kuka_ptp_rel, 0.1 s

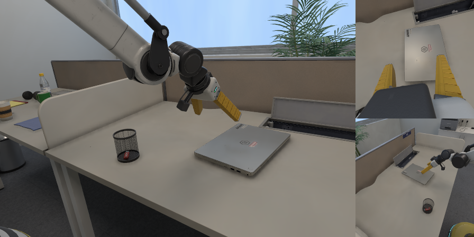R joints 21 30 134 15 53 -24, 695 -196 154, 64 -2 -77, -4 -100 -1, 111. Torso joints 19. Camera 60 -511 407, 75 57 -34, 58 -81 -8

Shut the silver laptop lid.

END
